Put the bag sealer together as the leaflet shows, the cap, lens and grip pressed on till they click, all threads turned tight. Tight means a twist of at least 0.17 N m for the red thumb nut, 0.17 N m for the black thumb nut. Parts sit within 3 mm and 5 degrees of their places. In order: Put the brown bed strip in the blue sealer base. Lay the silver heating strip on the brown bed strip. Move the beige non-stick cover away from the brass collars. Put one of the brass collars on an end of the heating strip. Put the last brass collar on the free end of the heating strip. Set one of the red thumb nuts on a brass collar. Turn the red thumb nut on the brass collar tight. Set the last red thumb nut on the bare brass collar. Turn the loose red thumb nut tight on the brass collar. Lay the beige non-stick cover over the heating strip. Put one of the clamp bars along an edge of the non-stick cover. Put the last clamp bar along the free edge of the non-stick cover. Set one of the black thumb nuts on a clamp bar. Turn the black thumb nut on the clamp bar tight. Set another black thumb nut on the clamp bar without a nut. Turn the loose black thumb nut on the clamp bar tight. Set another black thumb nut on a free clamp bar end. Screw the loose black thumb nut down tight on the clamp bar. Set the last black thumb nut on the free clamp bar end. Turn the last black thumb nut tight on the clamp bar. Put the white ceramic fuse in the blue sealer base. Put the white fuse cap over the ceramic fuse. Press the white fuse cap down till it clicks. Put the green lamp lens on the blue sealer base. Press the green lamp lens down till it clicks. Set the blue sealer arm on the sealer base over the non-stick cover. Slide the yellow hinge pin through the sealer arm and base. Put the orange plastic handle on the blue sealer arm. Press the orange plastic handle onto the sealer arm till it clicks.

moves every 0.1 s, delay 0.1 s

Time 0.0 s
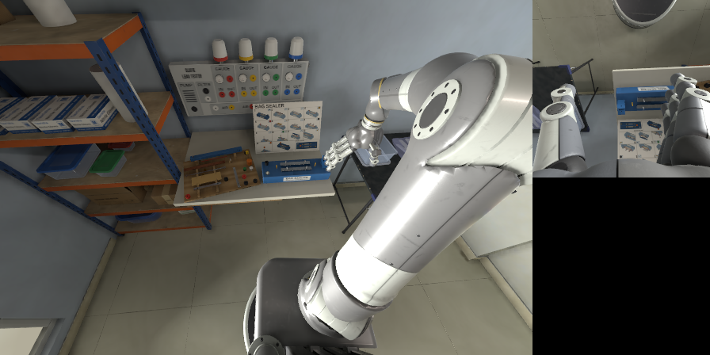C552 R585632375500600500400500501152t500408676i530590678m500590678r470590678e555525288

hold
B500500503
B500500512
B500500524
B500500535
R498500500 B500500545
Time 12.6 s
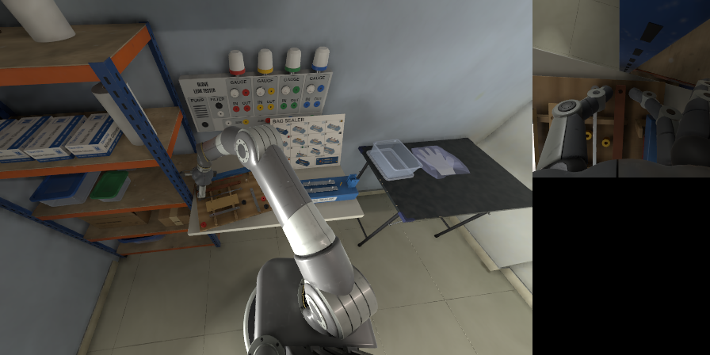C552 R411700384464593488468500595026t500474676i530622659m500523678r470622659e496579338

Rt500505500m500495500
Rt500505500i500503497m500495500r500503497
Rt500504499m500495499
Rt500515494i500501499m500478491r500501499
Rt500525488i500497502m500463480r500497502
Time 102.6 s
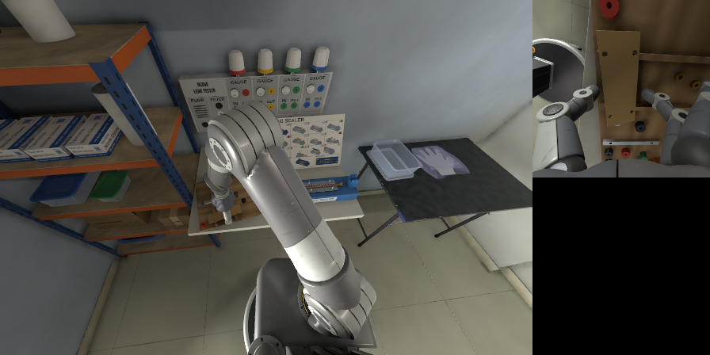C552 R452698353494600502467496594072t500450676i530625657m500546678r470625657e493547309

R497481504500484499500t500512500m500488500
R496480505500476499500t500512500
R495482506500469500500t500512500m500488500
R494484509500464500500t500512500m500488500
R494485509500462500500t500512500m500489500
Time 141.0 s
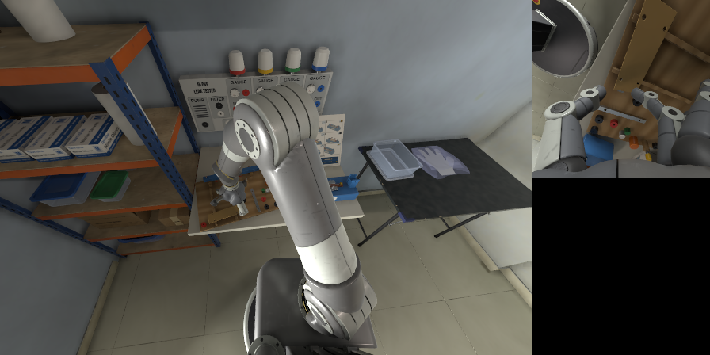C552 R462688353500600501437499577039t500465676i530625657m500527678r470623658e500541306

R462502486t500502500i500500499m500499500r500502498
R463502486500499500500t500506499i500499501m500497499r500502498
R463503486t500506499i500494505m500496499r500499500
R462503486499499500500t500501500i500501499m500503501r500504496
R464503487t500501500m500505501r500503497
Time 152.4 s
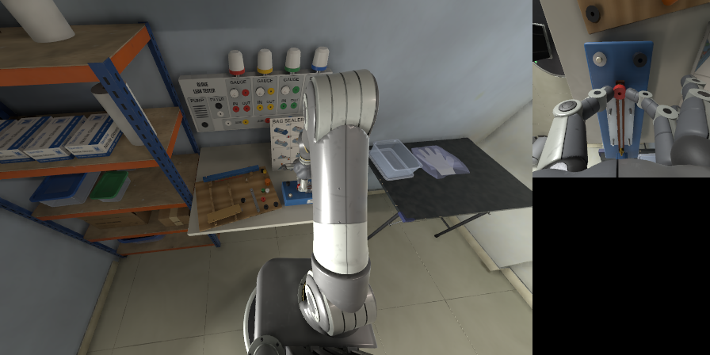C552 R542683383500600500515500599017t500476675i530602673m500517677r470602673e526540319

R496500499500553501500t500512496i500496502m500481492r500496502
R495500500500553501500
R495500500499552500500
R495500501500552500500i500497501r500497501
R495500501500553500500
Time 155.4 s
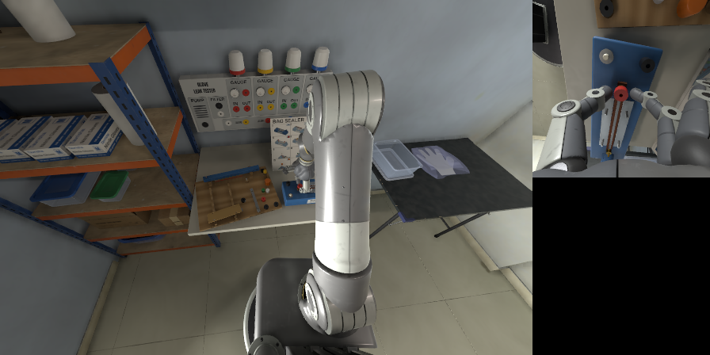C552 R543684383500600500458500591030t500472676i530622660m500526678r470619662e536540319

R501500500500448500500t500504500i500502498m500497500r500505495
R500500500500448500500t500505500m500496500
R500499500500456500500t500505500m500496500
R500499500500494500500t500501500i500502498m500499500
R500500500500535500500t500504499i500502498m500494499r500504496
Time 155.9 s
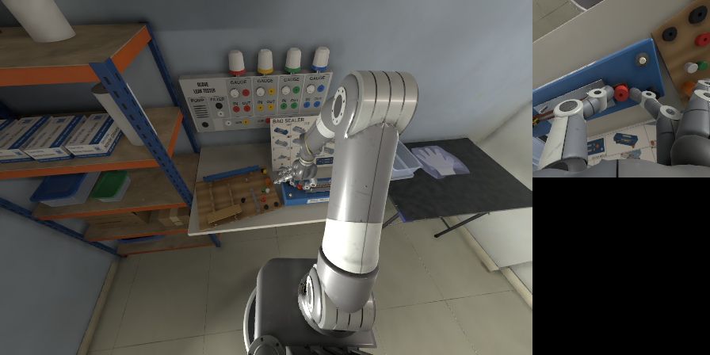C552 R543684383500600500403500526022t500477676i530622660m500522678r470619662e543539319

R499500500500552500500t500509497i500499501m500486495r500501499e479501501
R500500500500554500500t500515495i500495504m500479492r500497502
R500500500500553500500i500492506m500480492r500495504
R500500500500553500500t500515494i500491506m500480492r500495504
R500500500500554500500t500513495i500492506m500481493r500497502
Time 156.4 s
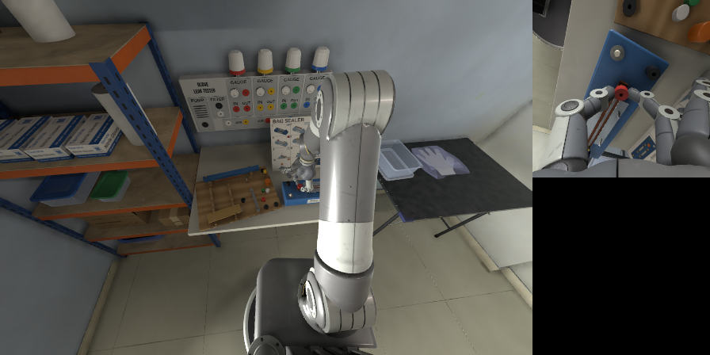C552 R543684383500600500468500595018t500478676i530615665m500520677r470612668e532540320

R500500500500553500500i500492505m500482493r500498502
R499500500500553500500i500492505r500498501
R500499500500553500500t500512496i500495503m500483494r500498501
R500500500500553500500i500495503
R500500500500553500500i500495502e475507500
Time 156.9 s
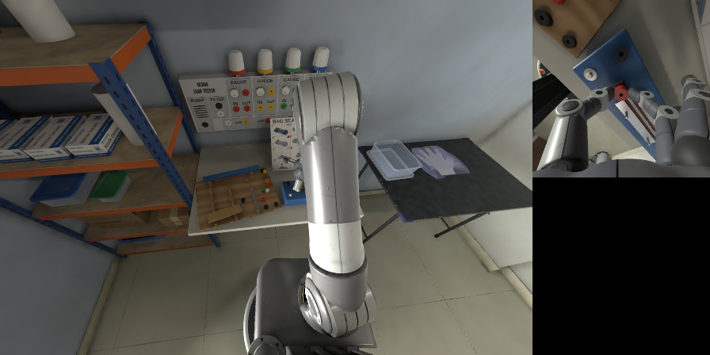C552 R543684383500600500566500575018t500478676i530604672m500520677r470605672e522542320

R500499500500553499500
R500500500500554499500t500511496i500497501m500484494
R500500501500553500500i500495502m500485494
R500500500500553500500t500510497m500486495
R500500500500553500500t500509497
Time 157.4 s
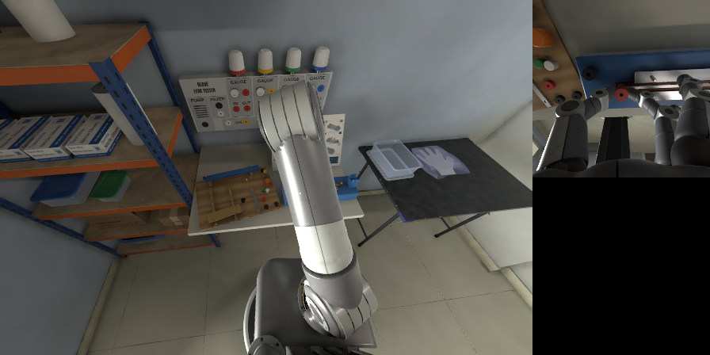C552 R543684383500600500598500481018t500478676i530597675m500520678r470603674e507547320

R500500500500553500500t500507498m500490497r500504498
R500500500500553500500t500502499i500501500m500496499r500502499
R500500500500549500500t500499500i500502499m500501500r500499500
R500500500500530500500t500498500m500502500r500498501
R500500500500510500500t500497500m500503500
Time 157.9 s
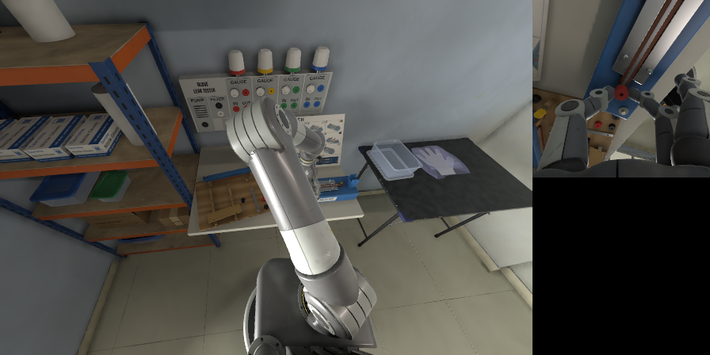C552 R543684383500600500540500409022t500477676i530596675m500522678r470603673e496555320

R501500500t500496500m500503500r500497502
Ri500503498r500501500
Rt500497500i500513493r500511493
R500500500500496500500i500520488r500515490
R500500500500476500500i500519488m500501500r500511492
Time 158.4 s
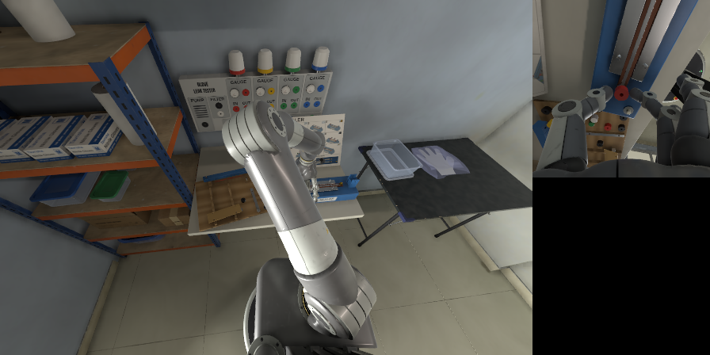C552 R543684383500600500538500407029t500473676i530605671m500525678r470607671e496555320

R500500500500456500500i500513491r500512490
R501500500500448500500i500509493
R501499500500447500500r500510492
R500499500500447500500i500503497
R500500499500446500500r500509492
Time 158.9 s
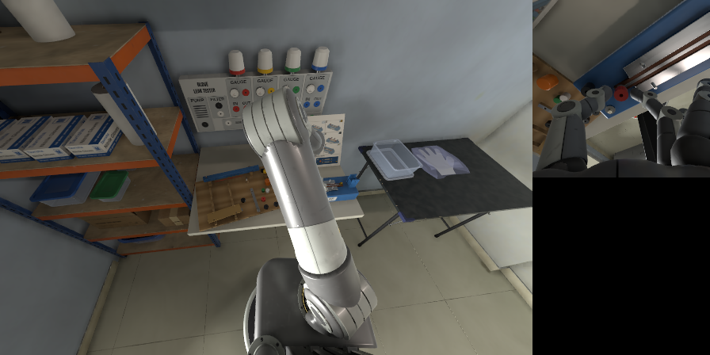C552 R543684383500600500595500469031t500472676i530623658m500526678r470619662e509547320

R500500499500447500500r500504496
R500500500500447500500
R500500500500447501500r500503497
R500499500500447501500r500503497
R500499500500447500500e518495499
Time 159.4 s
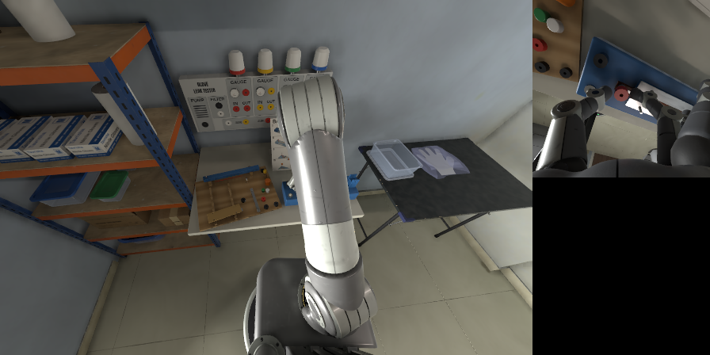C552 R543684383500600500574500567031t500472676i530624657m500526678r470621660e523542319

R500500500500447500500
R500500500500447500500
R501500500500447500500r500503497
R501500499500447500500
R500500500500448500500
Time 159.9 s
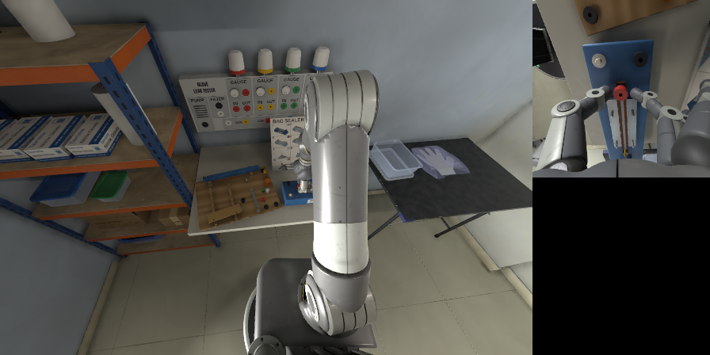C552 R543684383500600500479500598031t500472676i530624657m500526678r470620661e533540319

R500500500500448500500r500503497
R500500500499447500500t500505500m500495500r500506495
R500500500499447500500t500506500
R500500500500455500500m500495500e513500500
R500500500500493500500t500503499i500499501m500496499r500502498
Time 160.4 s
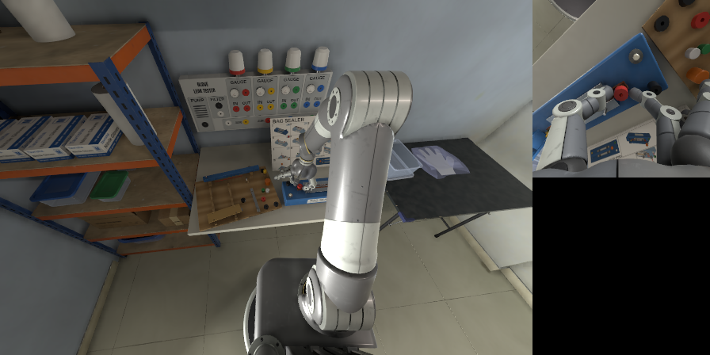C552 R543684383500600500406501534023t500476676i530624657m500522678r470623659e543539319

R500499500500534500500t500507497i500495504m500489496r500499501
R500500500500551500500t500511496i500493506m500482493r500495505
R500500500500554500500t500512495i500492506m500481492r500492507
R500499500500554500500t500513495i500492506m500481492r500491507
R500499500500554500500i500492506m500481493r500492506e479501500
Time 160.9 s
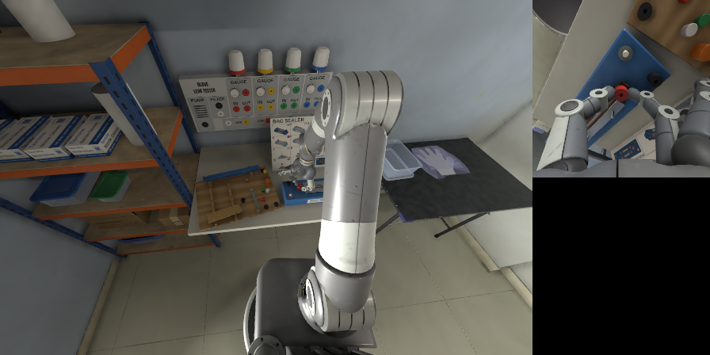C552 R543684383500600499449501586018t500478675i530617663m500520677r470617664e535540320

R500499500500553500500t500513495i500492505m500480492r500492506
R500499500500553500500i500492505r500493504
R500499500500553500500i500492505r500496503
R500499500500553499500i500492505m500481493r500498501
R500499500500553499500i500492505r500497502
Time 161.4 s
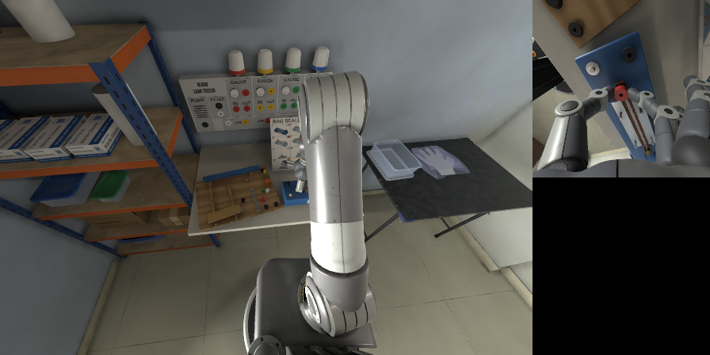C552 R543684383500600499549501587018t500478675i530605671m500519677r470608671e524542320

R500499500500553500500i500492504m500482493r500499500
R500499500501553500500e475507499
R500499500500553500500t500511496i500496502m500483493r500506496
R500499500500553500500
R500499500500553500500m500484494
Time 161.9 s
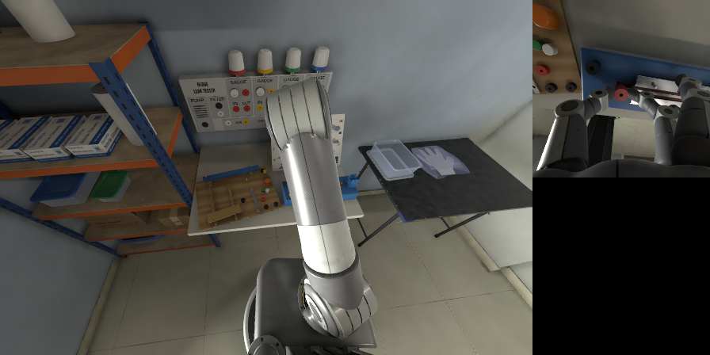C552 R543684383500600500600500502018t500478675i530596676m500519678r470602674e511546320

R500499500500553500500i500499500
R500499500500553499500t500508498m500488496r500504498
R500499500500553499500t500503499m500496499r500501499
R500499500500546500500t500499500i500501500m500501500r500499500
R500499500500507500500t500498500m500502500
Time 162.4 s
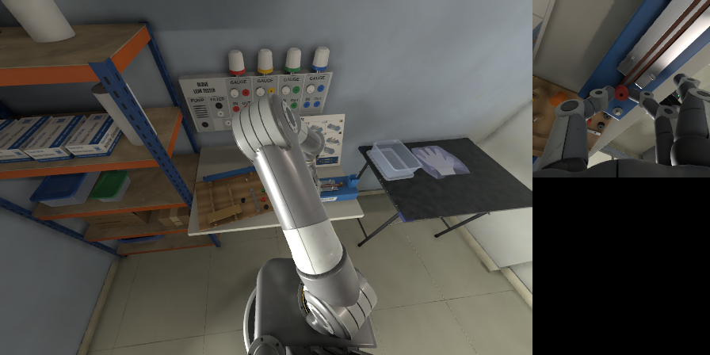C552 R543684383500600500554500416020t500478676i530595676m500521678r470604673e497554320

R500500500500466500500t500497499m500502499r500496503
R501500500500449500500t500496499m500502499r500497502
R501500500500446500500t500497500i500505497m500503500r500501500
R500500500500446500500i500507497r500507496
R500499499500446500500i500516491r500514491
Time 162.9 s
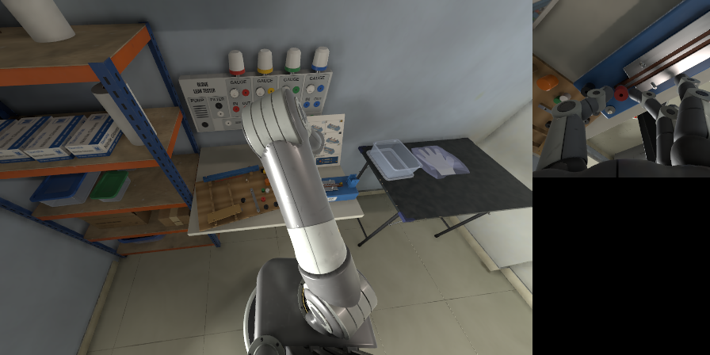C552 R543684383500600500595500469027t500474675i530598675m500524678r470602674e509547320

R500499499500447500500t500499500i500516490m500501500r500509494
R500500500500447500500i500517488m500501500r500512491
R500500500499447500500t500499500i500513490r500507494
R500499500499447500500i500509493
R500500500500447501500i500505496r500505496
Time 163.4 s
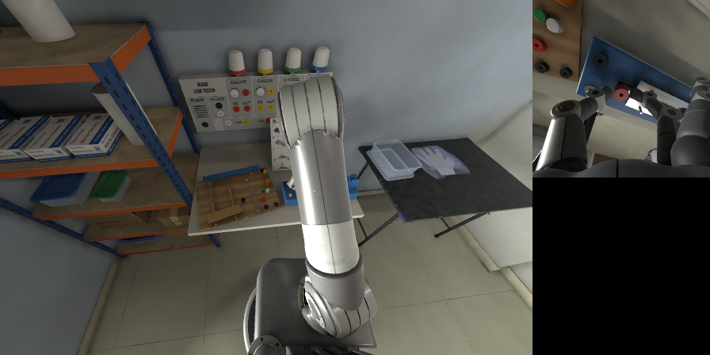C552 R543684383501600500574500567030t500473675i530620661m500526678r470615665e522542319

R500500500500447501500i500503498r500507495e519496500
R501500500500447500500
R500500500500447500500r500506495
R500500499500447500500i500501499r500505495
R501500500500447500500
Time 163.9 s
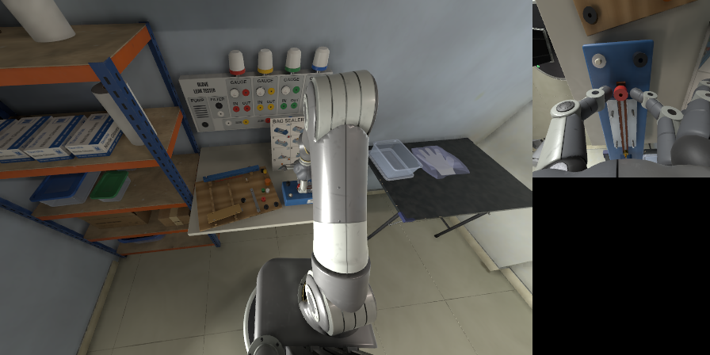C552 R543684383500600500479500598030t500472675i530623658m500526678r470622659e533540319

R500500500500447500500i500502498r500502498
R500499500499447500500t500503500m500496500
R500499500499448500500t500504500i500502498m500495500
R500500500500455500500m500495500
R500501500500493500500t500504501i500502498
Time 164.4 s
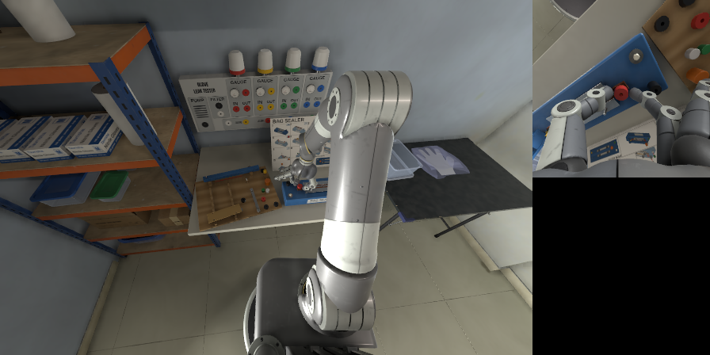C552 R543684383500600500406500533024t500475675i530623659m500522678r470622659e543539319

R500500500500534500500t500502500i500502498m500495499r500502498
R500500500500552500500t500507497i500499501m500487495r500499501e480500500
R500500500500554500500t500512495i500495504m500479492r500495504
R500500500500554500500t500512495i500492507m500479491r500492507
R500499500500554500500t500513496i500491507m500479492r500491507
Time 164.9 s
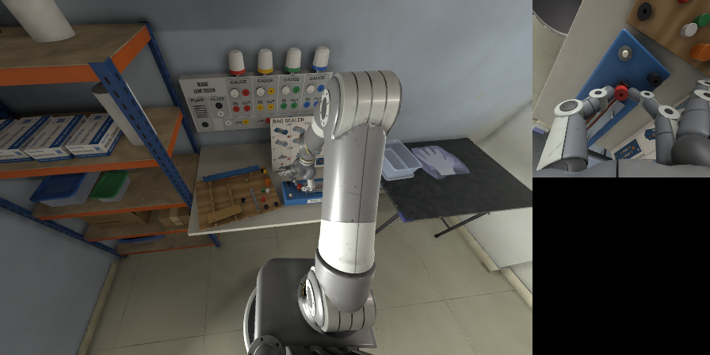C552 R543684383500600499449501586018t500477675i530619662m500519677r470619662e535540319

R500499499500553500500i500492506r500492506
R500499499500553500500t500513495i500493505r500492505
R500499500500554500500
R500499500500553499500t500512496i500497502m500480492r500495503
R500499500500553499500t500511496i500498501m500481493r500494504e475505500
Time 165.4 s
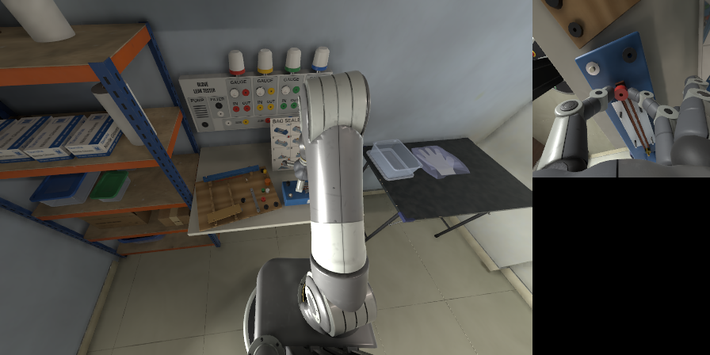C552 R543684383500600499549501587018t500478675i530609670m500519678r470607670e524542320

R500499500500553500500i500498501m500482493r500493504
R500499500500553500500t500510496i500498501m500483493r500496502
R500499500500553500500i500496502
R500499500500553500500i500496502m500484494r500498500
R500499500500553500500i500496502r500497501
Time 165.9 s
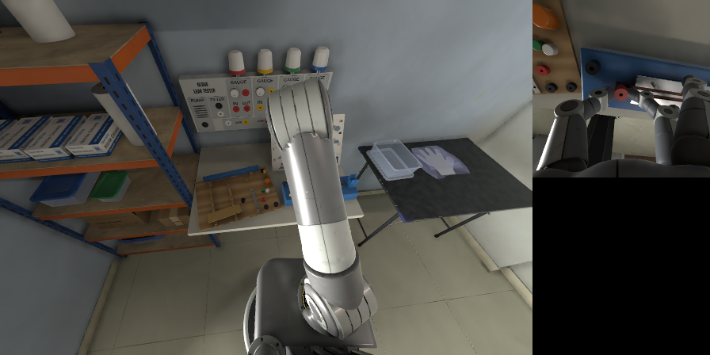C552 R543684383500600499600500502018t500478675i530604672m500519678r470601674e511546320

R500499500500553499500i500496502r500496502
R499499500500553499500t500508497m500487495e470516500
R500499500500553500500t500503499i500501500m500496499r500501500
R500499500500549500500t500499500i500502499m500501500r500502499
R500500500500530500500t500498500i500502499m500502500
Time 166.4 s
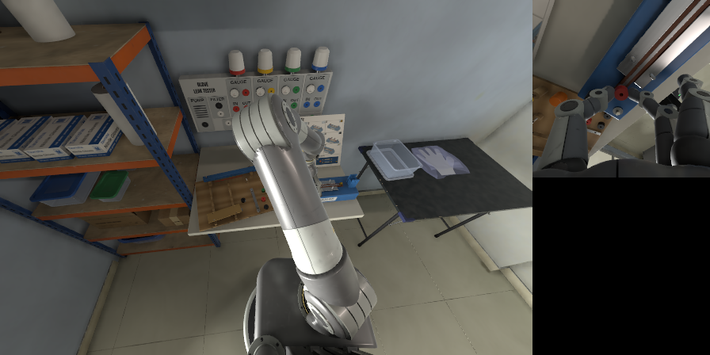C552 R543684383500600499553500415020t500477675i530601674m500521678r470598675e497554320

R500500500t500497500m500503500
R500500500500501500500t500496500
Rm500502500
Ri500508495m500502500r500509495
R501500499500496500500i500514491r500516490
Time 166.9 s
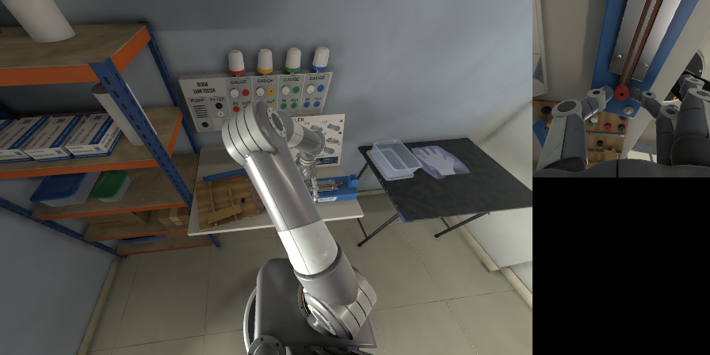C552 R543684383500600500537500407028t500473676i530602673m500524678r470599675e495555321

R501500499500477500500i500514490r500516490
R500500500500456500500i500512491r500515489
R500499500500447500500t500499500i500510492r500511491
R501499500500447500500i500507494r500508493
R500500500500447500500i500504496
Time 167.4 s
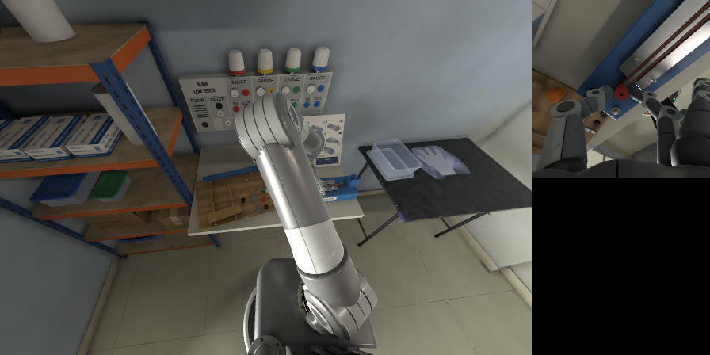C552 R543684383500600499587500450030t500472676i530622659m500525678r470621660e506548320

R500500500500447500500
R500499500500447500500i500505496r500501499
R500499500500447501500i500505496
R500500500500447501500
R501500500500447500500
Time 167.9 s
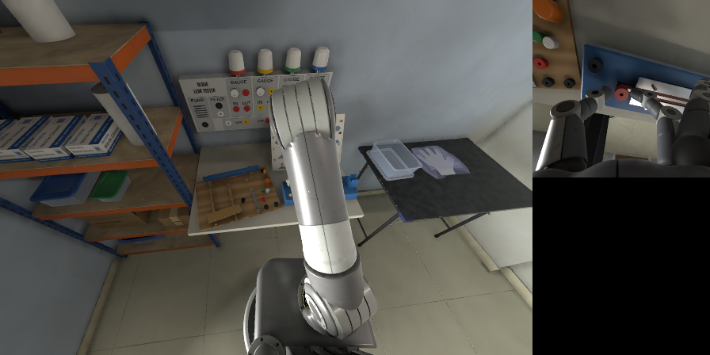C552 R543684383500600500587500550030t500472676i530623658m500525678r470624657e520542320

R500500499500447500500
R500500500500447500500
R500500500500447500500e517497500
R500499500500447500500
R500499499500447500500
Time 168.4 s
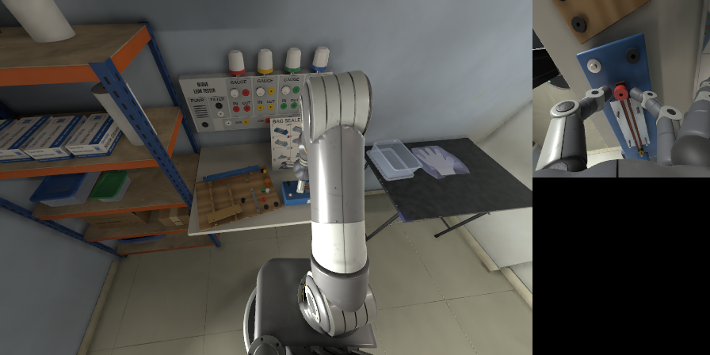C552 R543684383500600500500500600030t500472676i530625657m500525678r470624657e531540319

R501500500499447500500
R501501500499448500500
R500500500500448501500t500504500m500495499
R500500500500447501500m500494499
R500500500500454500500t500504500m500495500
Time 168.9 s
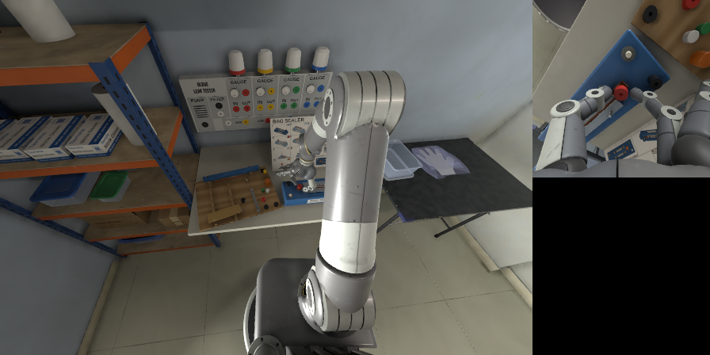C552 R543684383500600500414500551027t500473676i530625657m500523678r470624657e542539319

R500500500500493500500t500504500m500500501
R500500500500534500500t500502499i500499501m500495498r500499501
R500500500500552500500t500506498i500496504m500488495r500496503e479501500
R500500500500555500500t500511495i500492506m500479491r500493505
R500499500500554500500t500512496i500492507r500492506
